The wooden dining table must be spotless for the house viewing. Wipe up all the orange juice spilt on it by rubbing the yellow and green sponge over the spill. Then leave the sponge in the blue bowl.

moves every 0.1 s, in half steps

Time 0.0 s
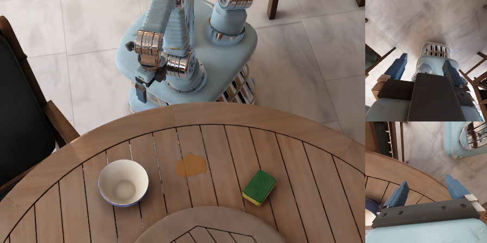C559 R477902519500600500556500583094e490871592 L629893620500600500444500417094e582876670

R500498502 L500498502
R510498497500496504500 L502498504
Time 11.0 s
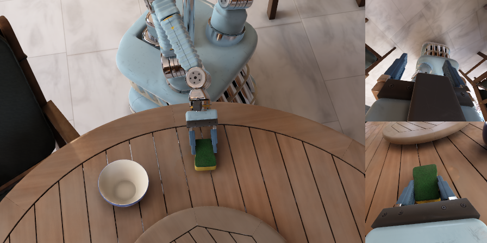C559 R516918470508546412400500491055e480873592 L629893620500600500444500417094e582876669

R412498496
R403498487
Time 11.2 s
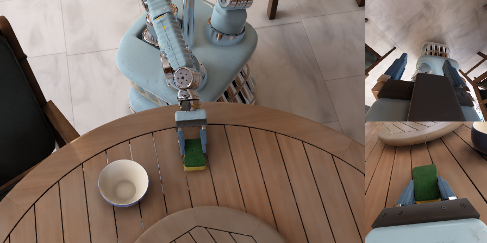C559 R507918469508546412400500491055e477874594 L629893620500600500444500417094e582876669

R405498484
R421498485
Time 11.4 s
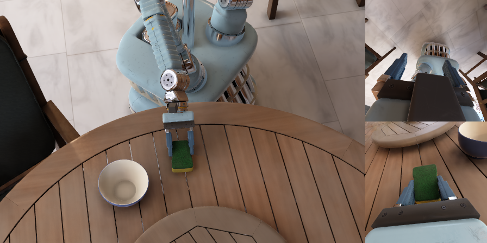C559 R498918467509546412400500490055e472875595 L629893620500600500444500417094e582876669

R441496488
R461478490502502500500
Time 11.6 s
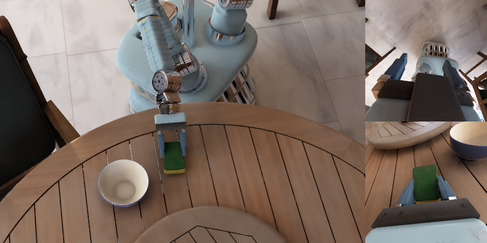C559 R493918466509547412400500491055e468876594 L629893620500600500444500417094e582876669

R475454491502506500500
R481424492504508500500
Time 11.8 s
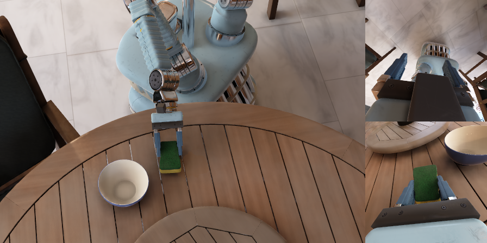C559 R491912465507548412400500493055e465877593 L629893620500600500444500417094e582876669

R477404487508510501500
R466398480510514499500
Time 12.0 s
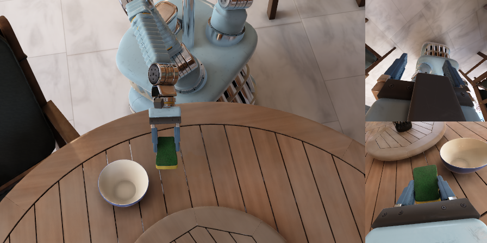C559 R488902464503551414400501496055e463878591 L629893620500600500444500417094e582876669

R455406473512518499500
R436436461514520500500
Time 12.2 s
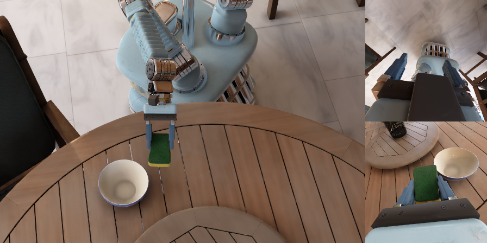C559 R485896461499553415400501501055e463878587 L629893620500600500444500417094e582876669

R421466451516524500500
R412490444516526498500
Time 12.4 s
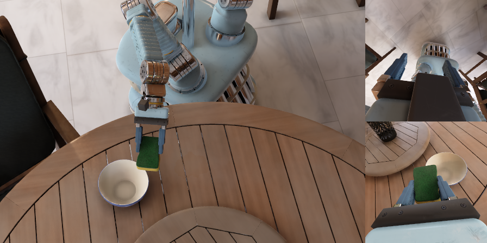C559 R475892455492560420401501511055e465877580 L629893620500600500444500417094e582876669

R411500446516526498500
R424504456512520499500
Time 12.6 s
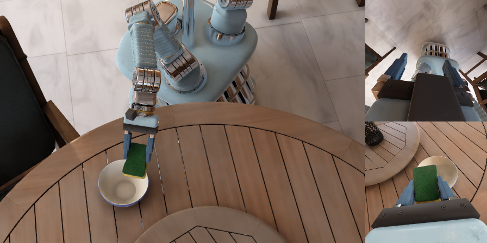C559 R466893450486565425402501520055e469877572 L629893620500600500444500417094e582876670

R445504468510516501500
R468500482
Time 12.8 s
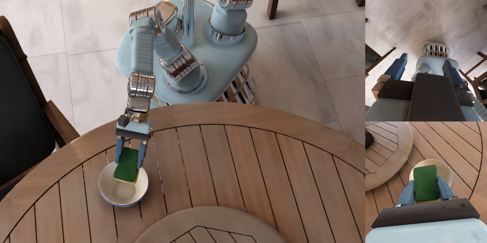C559 R462893447483567428403501523055e472877566 L629893620500600500444500417094e582876670

hold
hold
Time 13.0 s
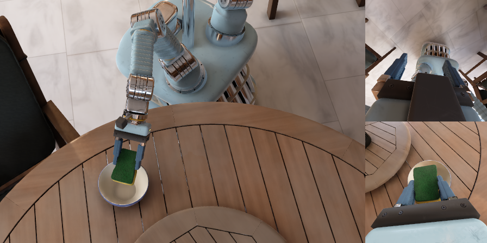C559 R460893446482567428403500525055e473877564 L629893620500600500444500417094e582876670

hold
hold
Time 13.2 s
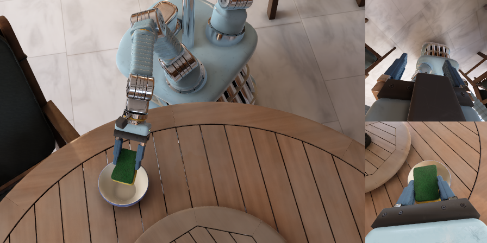C559 R461893446482567428403500525055e473877565 L629893620500600500444500417094e582876670

R496508498
R495522493
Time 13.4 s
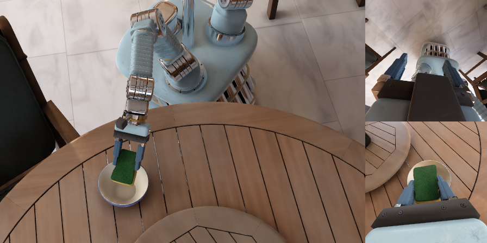C559 R460895446482567428403500525055e473877565 L629893620500600500444500417094e582876669

R491536487
R492540485
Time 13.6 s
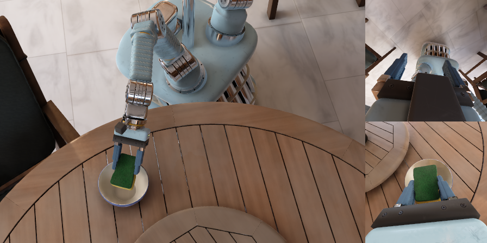C559 R459899444482567428403500525055e473878564 L629893620500600500444500417094e582876669

R490544483500502500500
R490542485
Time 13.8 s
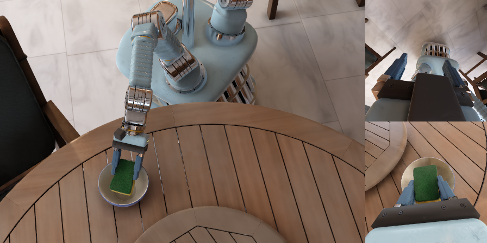C559 R458904442481567428403500525055e474878563 L629893620500600500444500417094e582876669

R491540487
R495532491
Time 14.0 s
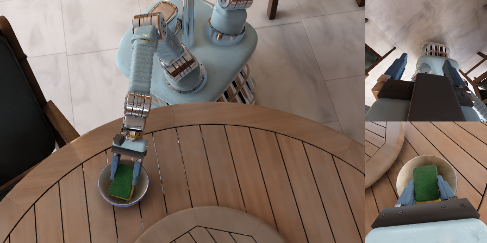C559 R458908440481567428403500525055e475878562 L629893620500600500444500417094e582876669

R496522496
R498514500
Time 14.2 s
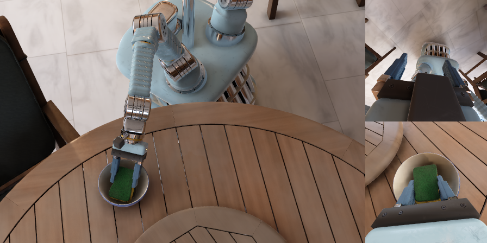C559 R457910440481567428403500525055e475878561 L629893620500600500444500417094e582876669

R498506502
hold
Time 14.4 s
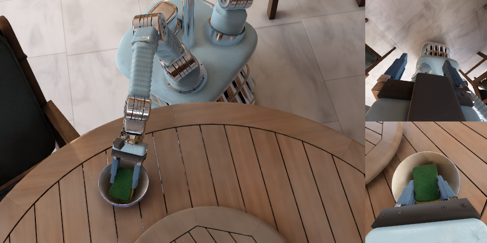C559 R457911440481567428403500526055e475878562 L629893620500600500444500417094e582876670

hold
hold
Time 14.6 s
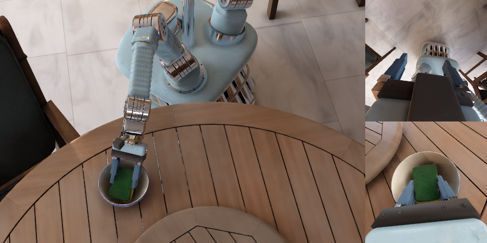C559 R457911440481567428403500525055e475878562 L629893620500600500444500417094e582876670

R500496502500500500517
hold
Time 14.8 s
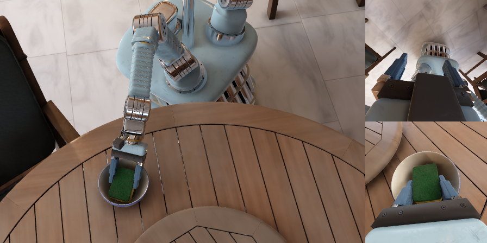C559 R457911440481567428403500525070e475878562 L629893620500600500444500417094e582876669

hold
hold
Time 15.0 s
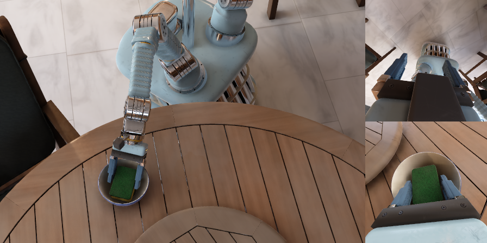C559 R457911440481567428403500525072e475878561 L629893620500600500444500417094e582876669

R502490504
R501480508
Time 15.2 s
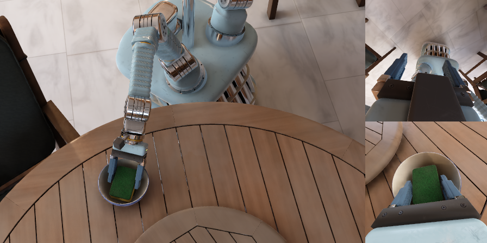C559 R457911440481567429403500525072e475878561 L629893620500600500444500417094e582876669

R502466516
R504454523
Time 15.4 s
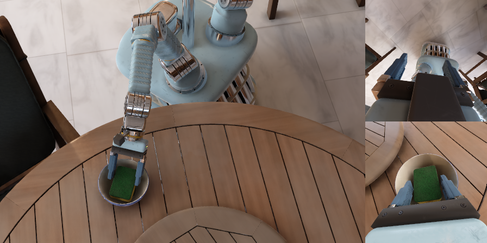C559 R458907442481567428403500526072e474878563 L629893620500600500444500417094e582876669

R508448533496500500500
R513448550494500501500
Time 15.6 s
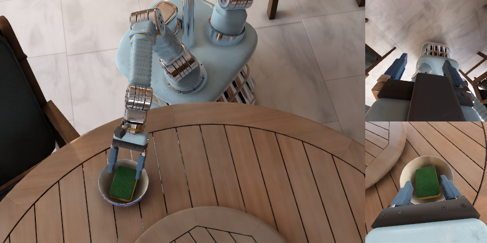C559 R458903444481567428403500525072e472877565 L629893620500600500444500417094e582876669

R515456566492500503500
R518462574490500503500
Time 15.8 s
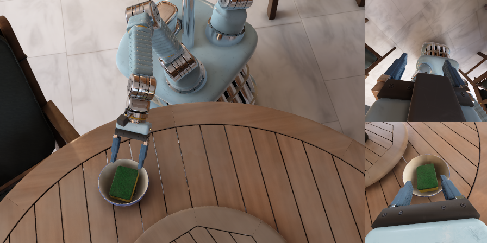C559 R460898452480563425403500526072e469877572 L629893620500600500444500417094e582876669

R519468581490500503500e477496586
R521470583490500503500
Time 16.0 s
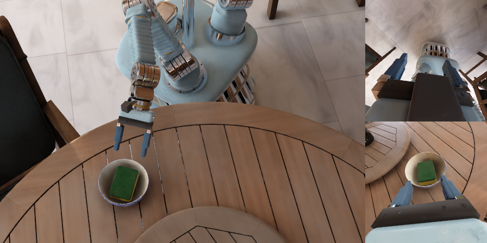C559 R463895460479560423403500526072e466877581 L629893620500600500444500417094e582876669

R520472577490500503500
R516478560492500501500
